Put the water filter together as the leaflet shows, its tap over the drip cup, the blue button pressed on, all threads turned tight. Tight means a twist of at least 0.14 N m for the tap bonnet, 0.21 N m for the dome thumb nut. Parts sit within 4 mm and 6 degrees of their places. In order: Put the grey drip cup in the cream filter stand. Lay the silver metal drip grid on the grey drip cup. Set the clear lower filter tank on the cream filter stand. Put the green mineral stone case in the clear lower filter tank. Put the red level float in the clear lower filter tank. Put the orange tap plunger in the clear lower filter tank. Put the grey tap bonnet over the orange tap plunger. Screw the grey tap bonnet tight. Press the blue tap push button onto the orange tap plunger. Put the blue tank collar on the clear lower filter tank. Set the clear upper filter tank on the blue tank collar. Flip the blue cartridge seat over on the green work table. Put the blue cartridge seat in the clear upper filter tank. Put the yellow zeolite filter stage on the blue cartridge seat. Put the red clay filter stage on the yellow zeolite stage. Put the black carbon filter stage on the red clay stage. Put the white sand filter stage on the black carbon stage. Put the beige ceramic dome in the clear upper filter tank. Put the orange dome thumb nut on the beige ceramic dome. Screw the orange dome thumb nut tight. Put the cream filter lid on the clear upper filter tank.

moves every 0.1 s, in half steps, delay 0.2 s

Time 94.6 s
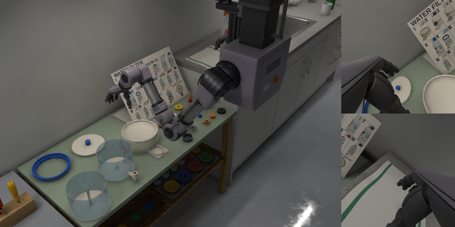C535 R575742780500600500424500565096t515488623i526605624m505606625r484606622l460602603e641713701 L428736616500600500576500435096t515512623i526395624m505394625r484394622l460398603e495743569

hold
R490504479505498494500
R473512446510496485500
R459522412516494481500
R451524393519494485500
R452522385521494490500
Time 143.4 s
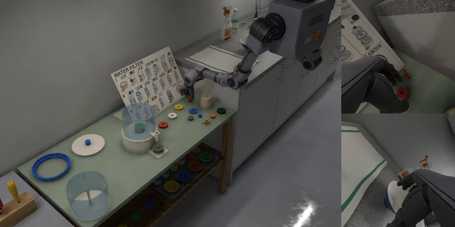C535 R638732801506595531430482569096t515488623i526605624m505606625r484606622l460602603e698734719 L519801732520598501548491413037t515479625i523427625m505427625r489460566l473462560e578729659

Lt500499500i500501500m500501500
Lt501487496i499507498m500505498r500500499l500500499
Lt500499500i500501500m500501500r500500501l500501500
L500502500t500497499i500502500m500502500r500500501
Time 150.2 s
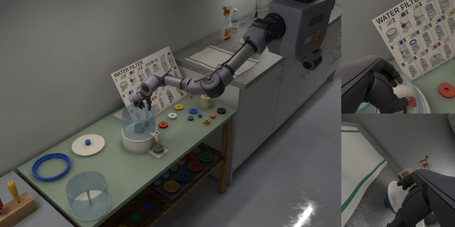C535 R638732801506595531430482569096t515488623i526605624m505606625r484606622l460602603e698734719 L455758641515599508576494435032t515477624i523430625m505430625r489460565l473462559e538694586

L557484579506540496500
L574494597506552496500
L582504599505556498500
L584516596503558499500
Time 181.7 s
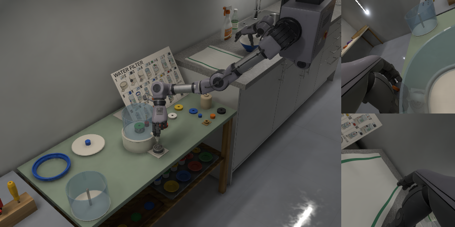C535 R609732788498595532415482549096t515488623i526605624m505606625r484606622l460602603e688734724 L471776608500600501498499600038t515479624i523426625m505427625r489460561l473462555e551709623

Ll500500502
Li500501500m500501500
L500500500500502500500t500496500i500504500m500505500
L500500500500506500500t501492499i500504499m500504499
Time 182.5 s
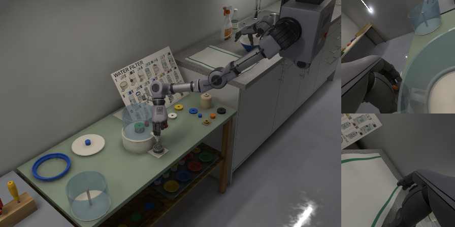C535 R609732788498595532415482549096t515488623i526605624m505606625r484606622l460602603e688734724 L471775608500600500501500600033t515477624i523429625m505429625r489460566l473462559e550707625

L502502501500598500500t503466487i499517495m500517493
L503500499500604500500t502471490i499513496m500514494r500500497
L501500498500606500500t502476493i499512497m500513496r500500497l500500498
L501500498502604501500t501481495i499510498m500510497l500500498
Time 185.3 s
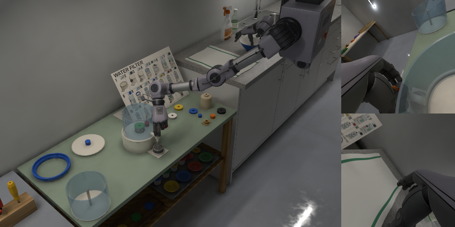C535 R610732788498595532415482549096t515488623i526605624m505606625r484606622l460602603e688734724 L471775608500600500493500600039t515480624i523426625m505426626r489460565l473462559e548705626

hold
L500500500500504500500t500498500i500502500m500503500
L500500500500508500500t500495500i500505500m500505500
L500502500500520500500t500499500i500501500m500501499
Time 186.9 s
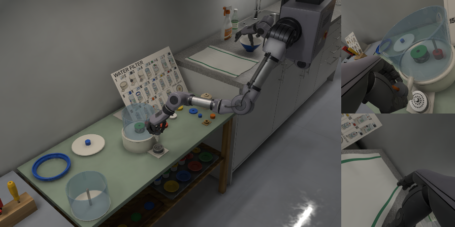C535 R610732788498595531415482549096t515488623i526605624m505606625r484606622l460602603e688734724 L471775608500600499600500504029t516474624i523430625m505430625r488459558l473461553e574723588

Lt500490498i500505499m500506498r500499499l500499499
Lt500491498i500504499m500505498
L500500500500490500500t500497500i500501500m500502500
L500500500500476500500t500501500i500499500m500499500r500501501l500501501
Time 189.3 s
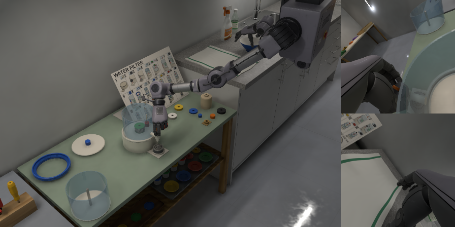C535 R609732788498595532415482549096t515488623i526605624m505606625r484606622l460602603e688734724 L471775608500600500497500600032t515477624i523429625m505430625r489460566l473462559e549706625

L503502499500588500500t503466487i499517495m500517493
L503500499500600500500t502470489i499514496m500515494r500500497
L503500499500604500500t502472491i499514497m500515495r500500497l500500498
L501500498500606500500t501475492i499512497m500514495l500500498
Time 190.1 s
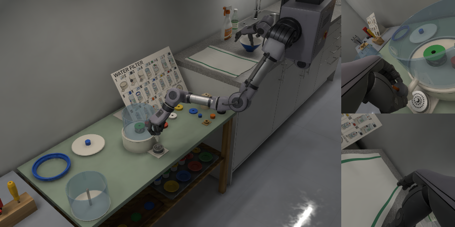C535 R609732788498595531415482549096t515488623i526605624m505606625r484606622l460602603e688734724 L471776608500600500593500536028t516474624i522431625m505431625r489460560l473462554e572725597

Lt499496499i500502500m500504499r500499498l500499498
Lt499495499r500499499
Lt500495499m500504499
Lt500497499i500501499m500503499
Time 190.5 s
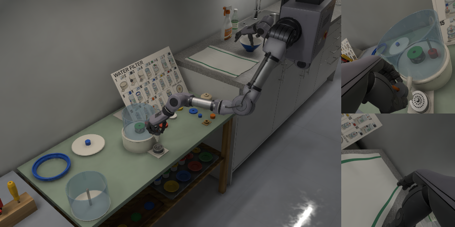C535 R609732788498595532415482549096t515488623i526605624m505606625r484606622l460602603e688734724 L471775608500600500600500499030t515475624i523430625m505430626r488459557l472461552e575722585

L500502500500490500500t500499500i500501500m500501500
L500502500500476500500t500501500i500499500m500499500
L500502500501442498500
L498500499501410498500i500499500m500499500
L497500501498392499500t500501500i500499500m500499500
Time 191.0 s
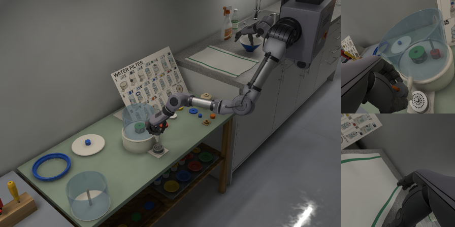C535 R609732788498595532415482549096t515488623i526605624m505606625r484606622l460602603e688734724 L471775608500600500600500506032t515476624i523430625m505430626r488458557l472460551e575723586

L497500501497388501500t500503500i500497500m500497500
L497498501497388501500t500503500
L498498499498392499500i500498500r500501503l500501503
L499498502498404499500r500501505l500501504
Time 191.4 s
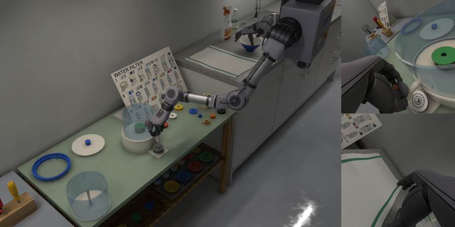C535 R610732788498595532415482549096t515488623i526605624m505606625r484606622l460602603e688734724 L471776608500600501573499569035t515478624i523428625m505428626r488458557l472460551e569724604

L499498502498418499500r500501505l500501505
L500498500498428499500r500501505l500501505
L500498500498454499500r500501504
hold
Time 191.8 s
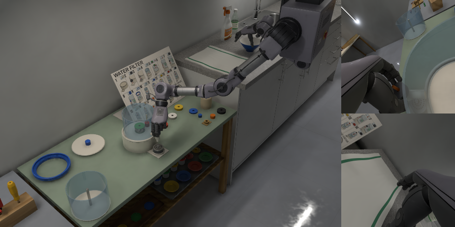C535 R609732788498595532415482549096t515488623i526605624m505606625r484606622l460602603e688734724 L471776608500600501513499599039t515480624i523426625m505426626r489459561l473461555e554713620

Lr500500502l500500501
hold
Lt500499500i500502500m500503500
L500498500500504500500t500495500i500505500m500505500
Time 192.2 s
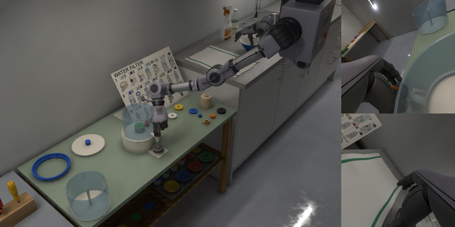C535 R610732788498595532415482549096t515488623i526605624m505606625r484606622l460602603e688734724 L471776608500600500492500600039t515480624i523426625m505426626r489460565l473462559e548704626

L500500500500510500500t501488498i499506499m500507498r500500499
L500502500500522500500t501500500i500501500m500502500r500499500
L500500500500536500500t500498500i500502500m500502500
L501500498500564500500t501487498i499507499m500508498r500500498l500500498
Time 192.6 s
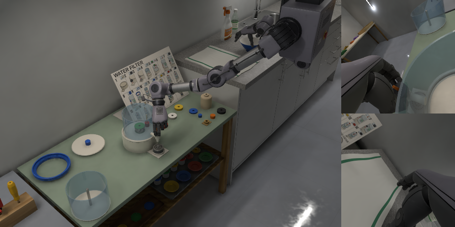C535 R609732788498595532415482549096t515488623i526605624m505606625r484606622l460602603e688734724 L471775608500600500496500600031t515476624i523430625m505430625r489460566l473462559e549706625

L503502499502588501500t501476493i499513497m500512495r500500497
L504502500502600501500t502475492m500512495l500500497
L502500501500606500500t501482495i499509498m500508497r500500497
L502500501500604500500t500488497i500507498m500505498r500500497l500500498
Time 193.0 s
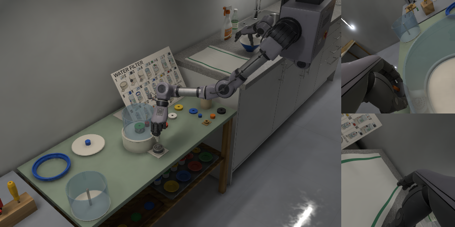C535 R609732788498595532415482549096t515488623i526605624m505606625r484606622l460602603e688734724 L471776608500600500536500593029t515475624i522431625m505432625r489460564l473462558e560718615

L502500501500606500500t499492498i500505499m500504499l500500498
L500500500502604501500t499495499i500504499m500503499r500500497l500500498
L500500500502596501500t499497499i500503499m500503499l500499498
L500500500502564501500r500499498l500499498
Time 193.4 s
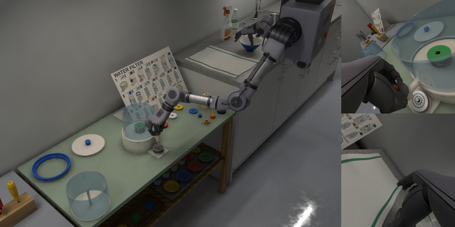C535 R609732788498595531415482549096t515488623i526605624m505606625r484606622l460602603e688734724 L471776608500600499590500544029t515474624i523430625m505431625r489459561l473462555e573725596

L500500500t500495499i500504499
Lt500491498i500506499m500505498r500499499l500499499
Lt500490498m500506498r500499498l500499499
Lt501491498m500505499r500499499
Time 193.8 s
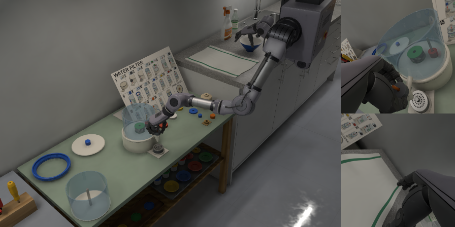C535 R609732788498595531415482549096t515488623i526605624m505606625r484606622l460602603e688734724 L471776608500600499600500498030t515476624i523430625m505431625r488459558l473461553e575722585

L500500500501490498500t500497500i500501500m500501500r500500501
L500500500501476498500t500501500i500499500m500499500l500501501
L500500500500442500500t500501500i500499500r500501501
L500502500500410500500t501501500i500499500m500499500
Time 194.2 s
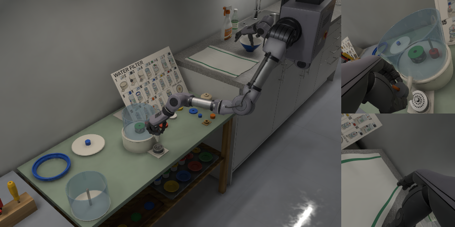C535 R609732788498595532415482549096t515488623i526605624m505606625r484606622l460602603e688734724 L471776608500600500600500503031t514476624i523430625m505431625r488458557l472460552e574722585

L499502502500392500500t501501500i500499500m500499500
L497500501498388499500t500502500i500498500m500498500
L498498499498388499500t500502500i500498500m500498500
L499498502497392501500i500499500
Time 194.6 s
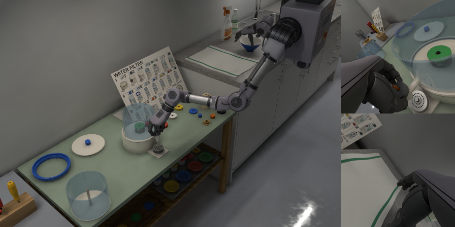C535 R610732788498595532415482549096t515488623i526605624m505606625r484606622l460602603e688734724 L471776608500600501579499561034t515477624i523428625m505429625r488459558l473461553e572724598

L499498502497402501500t500501500m500498500r500501503l500501503
L499500502498414499500r500501505l500501504
L500500500499430497500t500501500r500501505l500501504
L500498500499456497500r500500504l500500503
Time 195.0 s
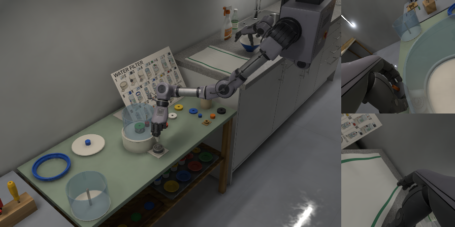C535 R609732788498595532415482549096t515488623i526605624m505606625r484606622l460602603e688734724 L471776608499600501519499598037t515479624i523427625m505427625r489459560l473462554e558717617

Lr500500503l500500503
L503500499
hold
Lr500500501
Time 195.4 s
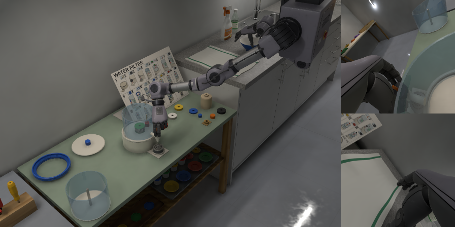C535 R609732788498595532415482549096t515488623i526605624m505606625r484606622l460602603e688734724 L471776608500600500492500600038t514480624i523427625m505426625r489460565l473462559e547704626

Lt501499500i500502500m500502500
L500500500500504500500
L500500500500512500500t501486498i499507499m500507498r500500499l500500499
L500500500500524500500t500499500i500501500m500501500r500501500l500501500
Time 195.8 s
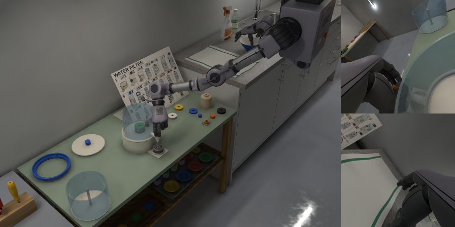C535 R609732788498595532415482549096t515488623i526605624m505606625r484606622l460602603e688734724 L471776608500600500493500600037t515479624i523428625m505427625r489460566l473462559e548705626

L500500500500538500500m500502500r500500501
L501500498500566500500t501489498i499507499m500505499r500500499l500500499
L503502499502590501500t502474492i499514497m500512496r500500497l500500498
L504502500502602501500t503467488i499517495m500515494r500500497l500500497
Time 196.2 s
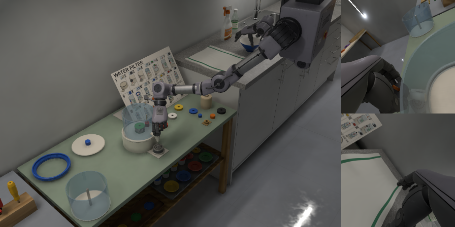C535 R609732788498595532415482549096t515488623i526605624m505606625r484606622l460602603e688734724 L471775608501600500514500599033t515477624i523429625m505430625r489460566l473463559e553711622

L503502499500604500500t502473490i499514496m500513495r500500497
L501502498500604500500t501477493m500512496r500500497l500500498
L501502498502604501500t501481494i499511497m500510497l500500498
L503502499502606501500t500486496i499508498m500507498r500500497l500500498
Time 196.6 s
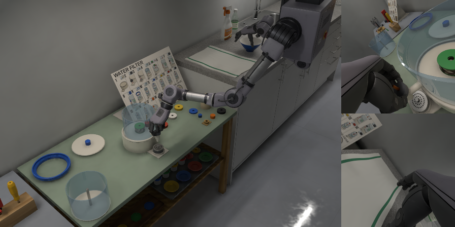C535 R609732788498595531415482549096t515488623i526605624m505606625r484606622l460602603e688734724 L471776608501600500575500566027t516473624i522431625m505431625r489460562l473463556e568723605

L503500499502596501500t500490498i500506499m500505499l500500498
L500500500502558501500t500494499i500505499m500504499r500499497l500499498
L500500500502522501500t499495499i500504499m500504499l500499498
Lt499496499m500503499
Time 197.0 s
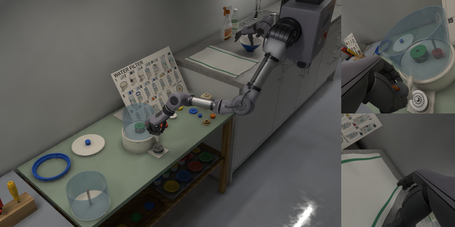C535 R609732788498595531415482549096t515488623i526605624m505606625r484606622l460602603e688734724 L471776608500600499600500502029t516474624i523430625m505431625r489460559l473463554e575723587

Lt500496499r500499500l500499500
L500502500501496498500t500497500i500502500m500502500l500499500
L500502500501488498500t500499500i500501500m500501500
L500502500500474500500t501500500i500499500m500499500r500501500l500501500
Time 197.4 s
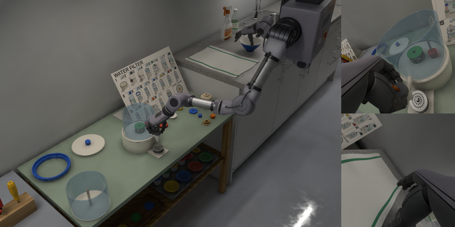C535 R609732788498595532415482549096t515488623i526605624m505606625r484606622l460602603e688734724 L471776608500600500600500499030t515475624i523430625m505430625r488459558l473462552e575722585

L501502498500440500500t501500500
L501502498500408500500t500501500i500499500m500499500
L497500501500394500500i500499500m500499500
L496500503500390500500t500503500i500497500m500497500
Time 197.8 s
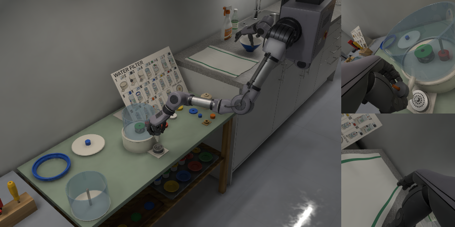C535 R610732788498595532415482549096t515488623i526605624m505606625r484606622l460602603e688734724 L472776607501600500596499529032t515476624i523429625m505429625r488459558l473462553e574724589

L497498501498388499500
L499498502498390499500i500499500
L499498502498404499500r500500502l500500502
L498498499498416499500t500501500r500500505l500500504
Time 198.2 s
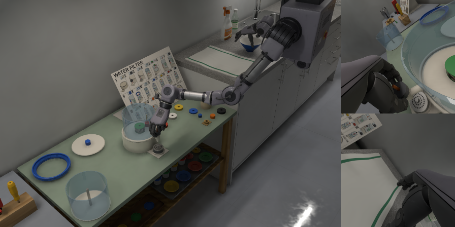C535 R610732788498595532415482549096t515488623i526605624m505606625r484606622l460602603e688734724 L471776607500600501549499587038t515479624i523426625m505426625r488459558l473462553e565722609

L498498499498432499500r500501506l500500505
L500498500498460499500r500500505l500500504
Lr500500503l500500503
Lr500500502
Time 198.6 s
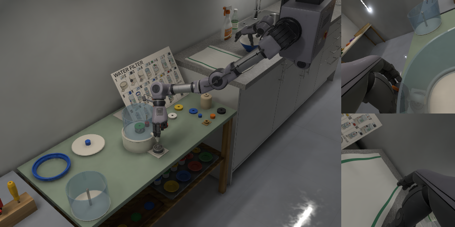C535 R609732788498595532415482549096t515488623i526605624m505606625r484606622l460602603e688734724 L471776608499600501495499600038t515480624i523426625m505426625r489460563l473462557e550708623

hold
Lt500498500i500503500m500503500r500500501
L499500502500504500500i500501500m500501500
L502500501500512500500t501483497i499508499m500508498r500500499l500500499
